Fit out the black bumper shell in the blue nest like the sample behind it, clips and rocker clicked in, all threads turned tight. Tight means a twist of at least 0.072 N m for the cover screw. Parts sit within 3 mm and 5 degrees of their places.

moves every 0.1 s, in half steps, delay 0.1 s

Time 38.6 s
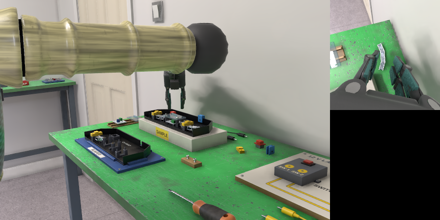C513 R505569582502591542600500496038e518509439

hold
hold
R497514499500500500490
R499528498
R499540498
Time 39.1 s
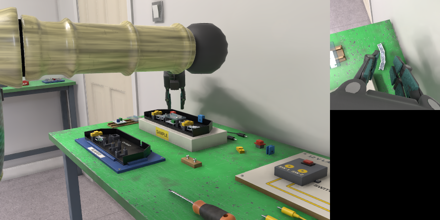C513 R505570582502591542600500496038e518510439

R500540500
R500532500
R500520500
hold
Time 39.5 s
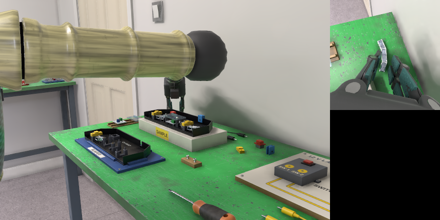C513 R505578582502591542600500496028e517514439

hold
R499500498500500500481
hold
R500500500
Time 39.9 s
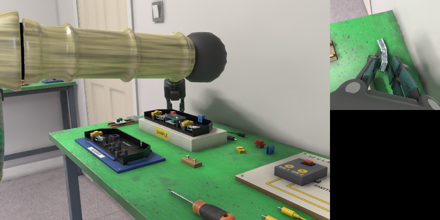C513 R505579582502591542600500496028e517514439

hold
hold
R500498500500500500494
hold
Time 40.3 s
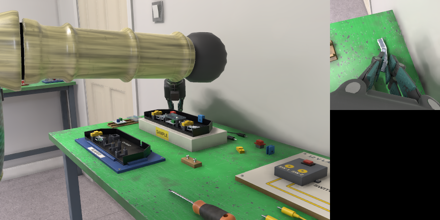C513 R505580582502591542600500496014e517514439

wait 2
R498490501
R498478501
R500452500
R499428498e505472496
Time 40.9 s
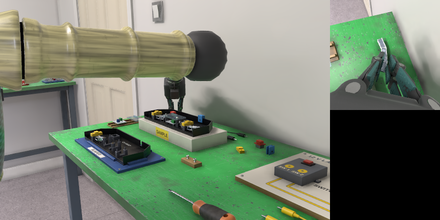C513 R505577582502591542600500496014e518513439

R497408493500494500500e508462488
R492406484500484500500
R483422466500466500500
R473448446500448500500
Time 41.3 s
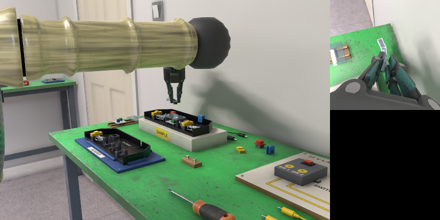C513 R504560580500591542600500501014e519505436

R467476427500430500500
R462494414499416503500e523532444
R458502407499410503500e519538450
R457502405498410501500e514534458
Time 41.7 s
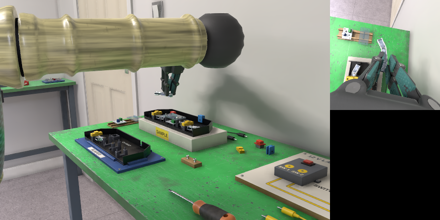C513 R497552565480591538588499548014e525506425

R457502405498410501500
R458504407496410501500
R458504409496412501500
R458502407498412501500
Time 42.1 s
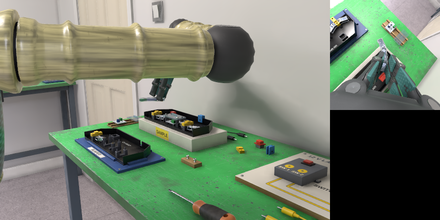C513 R488553545461591517540499592014e527511417

R458502407498412501500e502510493
R460502408497412499500e500508500
R460502408497412499500e501498497
R460500408498412501500e504456494
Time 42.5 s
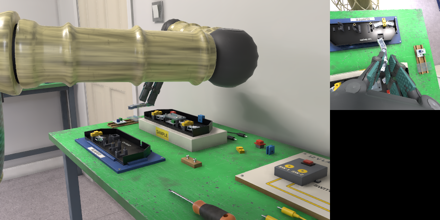C513 R480553525459591491477499597014e528513414

R461500410498412501500
R464500411497414499500
R464504411497414499500
R464502413497416499500
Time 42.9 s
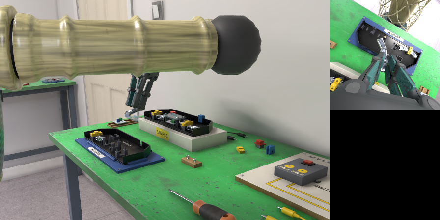C513 R472553506473591468423500564014e529506412

R463504416497418499500
R465510421497422499500e496372495
R471524432497434499500e489324498
R476536438498442501500
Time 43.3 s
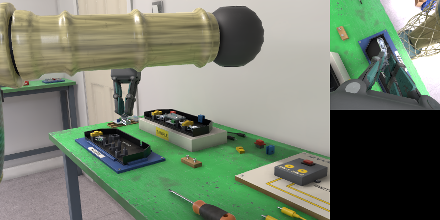C513 R465554489496591458401501512014e529498410

R483548455498458501500
R492552475498476501500
R498546488500488500500
R496534495
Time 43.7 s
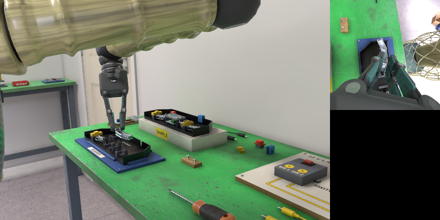C513 R461563479509590458402501480014e528485411

R497522499500498500500
R500514500
R500508500
R498504501
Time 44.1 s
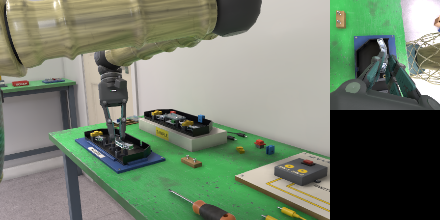C513 R461568478510590458403500477014e528488411

R498502501
R500504500
hold
hold
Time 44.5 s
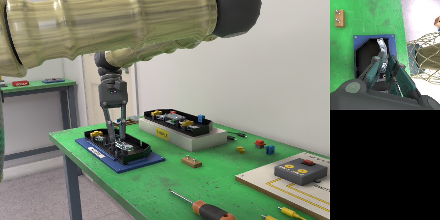C513 R461569478510590458403501478014e528489411

hold
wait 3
R499506503
R499512503501502502500
R499510503
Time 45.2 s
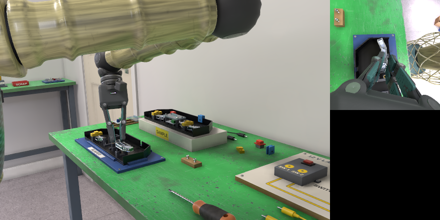C513 R461570478510590458403500478014e528489412

R501506502
R500504500502500499500
R498506501
R498508501
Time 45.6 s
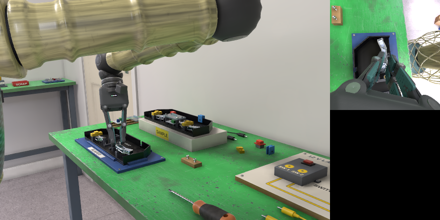C513 R461572479509591459402500478014e528490411

R500512500
R500512500
R500512500
hold
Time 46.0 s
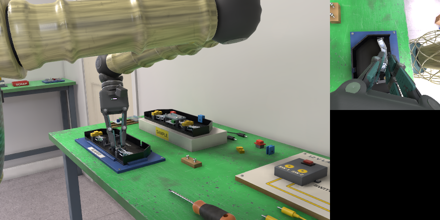C513 R461574479509591459402500478014e528492412

hold
R500502500500500500510
R500502500500500500506
hold
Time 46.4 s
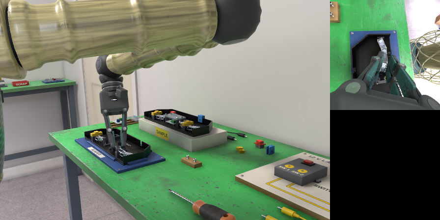C513 R461575479509591459402500478023e528492412

hold
hold
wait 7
R500490500e502502495
R504478500500504500500
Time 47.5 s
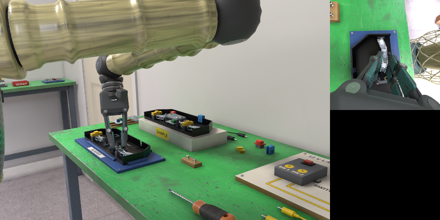C513 R461575479509591459402500478020e528492412

R515458501503518501500
R530438501504534500500
R550420502506554500500
R563414501508568499509
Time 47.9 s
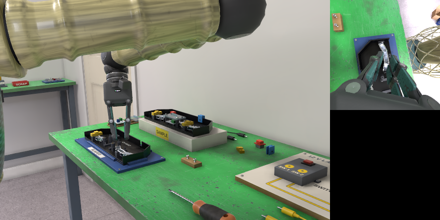C513 R464566479504591460400500491020e530488406

R572424502510578498500e509470402
R577444505512584498517e507486403
R583468504511588496500
R585488504508588493500
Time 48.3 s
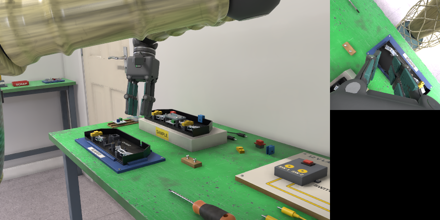C513 R479551479485594470411500546038e532482386

R583498504507588491500
R581498505506588489500
R582500502505588490500
R585500504504588488500e495500448
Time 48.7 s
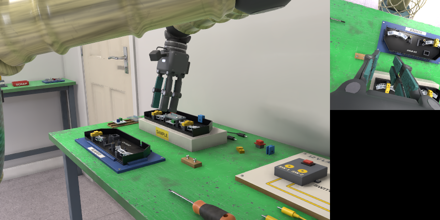C513 R497549480477597489459501591037e532480369

R583500504501588487500e494494457
R583500504499588487500e493484471
R581500505498586488500e494482479
R581502503496586489500e496486489
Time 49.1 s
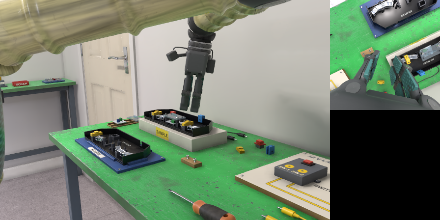C513 R516549481483599503524501597037e530478360

R581516503494584490500
R580532501492582490500
R576552503491580493500
R570566503491576493500
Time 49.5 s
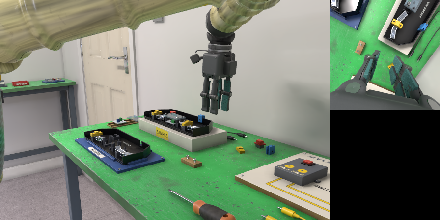C513 R533553482494600506576501564037e530476360

R559572503492564495500
R548568501492552497500e508526525
R530552501495536498500
R518534502497520497500
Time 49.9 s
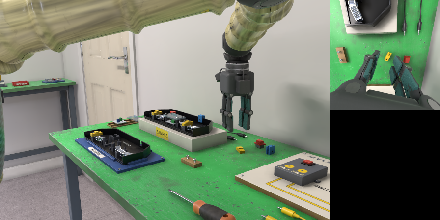C513 R547567482499600501598501520037e531479366

R507516502499510498500
R501506502
R498502501
R498504501
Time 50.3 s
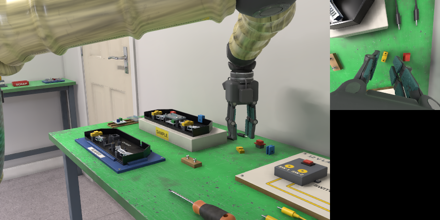C513 R549572482500600500599500510037e532481368

hold
hold
hold
hold
R500512500500500500489
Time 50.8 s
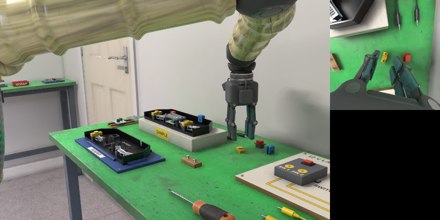C513 R549572482500600500599500510037e532481368

R497526499
R497538499
R497542499
R499534498
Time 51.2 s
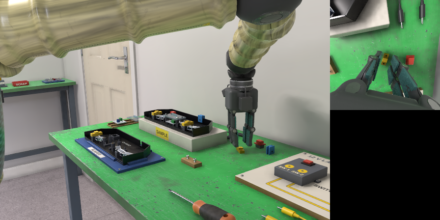C513 R549578482500600500599500510026e532483368

R500520500
hold
R498502501
R498500501500500500473
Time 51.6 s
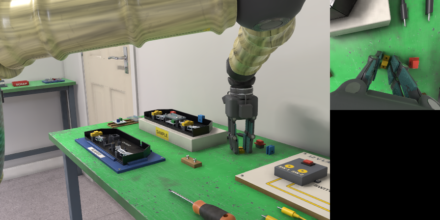C513 R549582482500600500599500510026e532486369

hold
hold
hold
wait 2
R498490501
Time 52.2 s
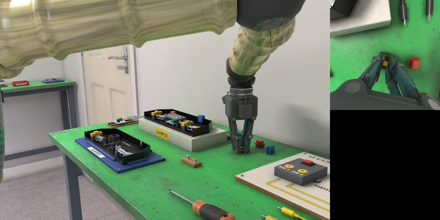C513 R549582482500600500599500510013e532486369

R494478500500502500500
R478460498500508500500
R458446497500516500500
R435438493500524500500
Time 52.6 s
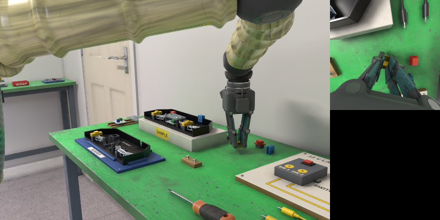C513 R546576481500600500600500506013e532483368

R415440492498530501500e492466479
R399454490498536501500
R389472489499540503500
R382486490501544502500
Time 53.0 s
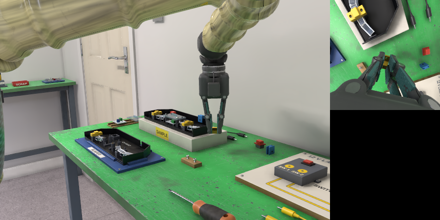C513 R527565479501600500598499482013e530476364

R380496489501544502500
R380500489499544503500e498486516
R382502488499544503500e499488520
R384504489499542503500e499486526
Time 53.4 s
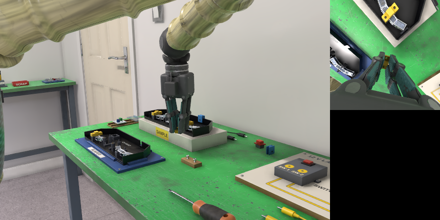C513 R502564477501600500587500452013e529470365

R386506488499542503500e498486535
R389510489501540502500e499490541
R398516490501538502500e500492543
R415520492499530503500e499496548
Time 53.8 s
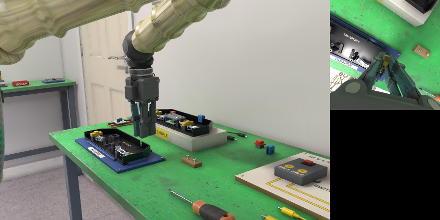C513 R478566474501600501569500428013e529467372

R434520496498524501500e503504542
R454516496500516500500
R471512498500510500500
R484508498501506502500
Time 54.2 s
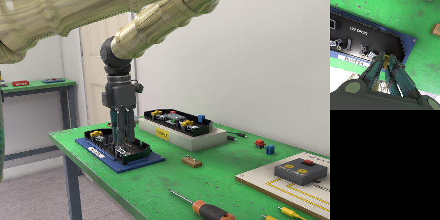C513 R465570473501600500556500417013e529467381

R493504498
R497502499
hold
R499502503
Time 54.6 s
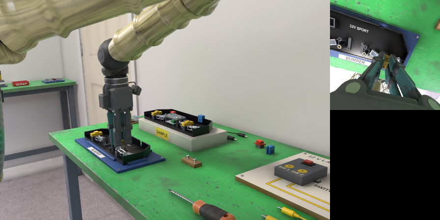C513 R464570472500600500555500416013e529468382

R501504502
hold
hold
hold
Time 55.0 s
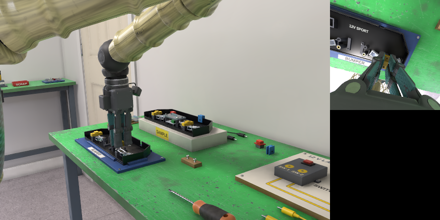C513 R464571473500600500555500416013e529468382

R498500501
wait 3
R497504499500502500500
R495508498
R497508497497502499500
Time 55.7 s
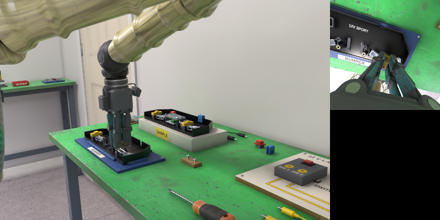C513 R463572472500600500554500416013e529469382

hold
R498504501500500500500
R498506501
R500506500
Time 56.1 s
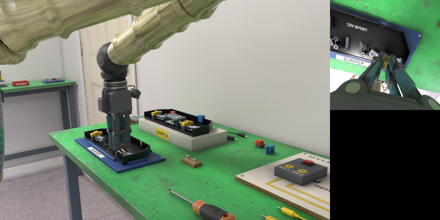C513 R463573472500600500554499416013e529469384

R500504500
hold
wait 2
R500506500
R500512500
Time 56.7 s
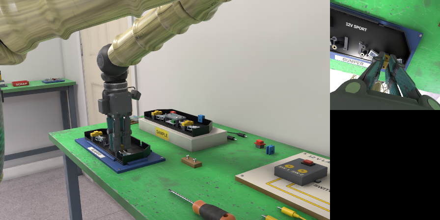C513 R463574472500600500554500416013e529470384

R500516500
R500522500
R500528500
R500530500
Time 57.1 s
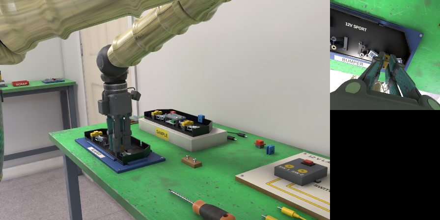C513 R463574472501600500554500416013e529470384

R500532500
R500528500
R500516500
R500502500
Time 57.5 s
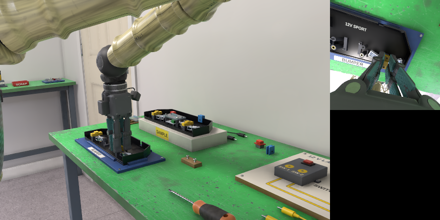C513 R463575472501600500554499416013e529470384

R500496500
R500494500
hold
R498496501
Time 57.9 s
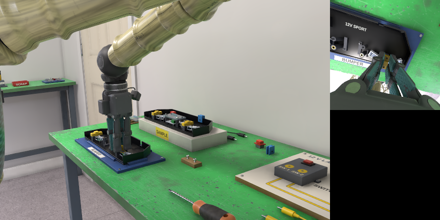C513 R463574472501600499554499416013e529469384

hold
hold
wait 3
R500502500
R500504500501500502510
